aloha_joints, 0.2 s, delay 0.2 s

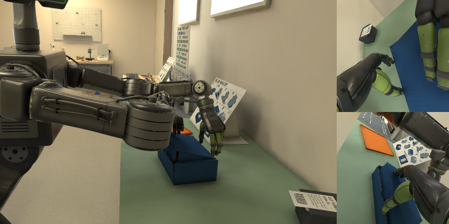R joints 83 28 -94 108 59 -40 29, 452 68 116, 11 18 -98, 45 87 21, 96, tips 14 -14 122, 21 104 125, 4 106 125, -13 107 122, -28 103 103. L joints 71 15 -59 55 78 -76 -46, 611 64 85, 3 14 -99, -23 96 13, 80, tips 17 1 125, 24 -95 125, 6 -94 125, -10 -41 66, -22 -40 59. Torso joints 452. Base. Camera 273 -841 473, 19 95 -26, 98 -18 4
[1.239, 0.255, -1.031, 0.956, 1.359, -1.319, -0.804, 0.84, 0.017, 0.001, 0.125, 0.024, -0.095, 0.125, 0.006, -0.094, 0.125, -0.010, -0.041, 0.066, -0.022, -0.040, 0.059, 1.450, 0.481, -1.637, 1.882, 1.036, -0.699, 0.509, 1.00, 0.014, -0.014, 0.122, 0.021, 0.104, 0.125, 0.004, 0.106, 0.125, -0.013, 0.107, 0.122, -0.028, 0.103, 0.103, 0.452, 0.000, 0.000, 0.000]

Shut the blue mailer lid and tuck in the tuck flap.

[1.216, 0.265, -1.023, 0.962, 1.367, -1.298, -0.809, 0.68, 0.025, -0.008, 0.125, 0.024, -0.094, 0.125, 0.006, -0.094, 0.125, -0.010, -0.041, 0.066, -0.021, -0.040, 0.058, 1.450, 0.481, -1.638, 1.887, 1.037, -0.703, 0.511, 1.00, 0.015, -0.013, 0.123, 0.022, 0.104, 0.125, 0.004, 0.106, 0.125, -0.013, 0.107, 0.122, -0.028, 0.104, 0.102, 0.451, 0.000, 0.000, 0.000]
